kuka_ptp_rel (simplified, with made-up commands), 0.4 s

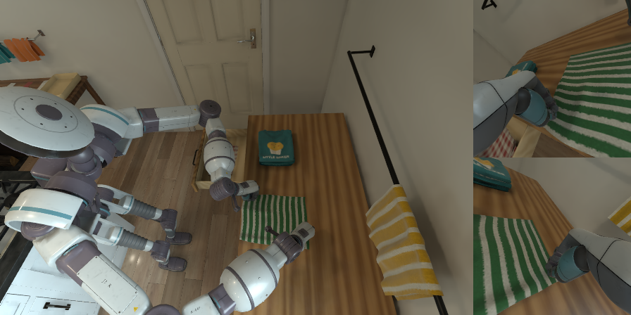R joints 107 35 -98 76 84 -36 2, 893 -94 825, 2 3 -100, 75 66 3, 0, tips 20 52 153, 31 62 155, 6 60 154. L joints 91 36 -86 115 31 -107 115, 666 100 818, 3 2 -100, -76 -65 -3, 0, tips 20 -53 152, 30 -63 154, 6 -61 153. Torso joints 440. Base. Camera 758 -407 1886, -14 57 -81, 99 8 -12

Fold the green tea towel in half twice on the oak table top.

R: PTP_REL {A1 0.50, A2 5.79, A3 -1.60, A4 12.88, A5 -22.05, A6 3.23, A7 26.91}
R: GRIP(0.4)
R: SET_thumb({thumb_x -1.9, thumb_y -18.0, thumb_z 5.1})
R: SET_index({index_x 1.6, index_y 17.4, index_z 4.5})
R: SET_middle({middle_x -0.2, middle_y 10.3, middle_z 2.9})
L: PTP_REL {A1 2.18, A2 2.34, A3 -4.90, A4 4.68, A5 -7.20, A6 3.95, A7 -3.88}
L: GRIP(1.6)
L: SET_thumb({thumb_x -1.8, thumb_y 18.6, thumb_z 5.4})
L: SET_index({index_x 1.2, index_y -15.8, index_z 4.0})
L: SET_middle({middle_x -0.9, middle_y -11.6, middle_z 2.4})
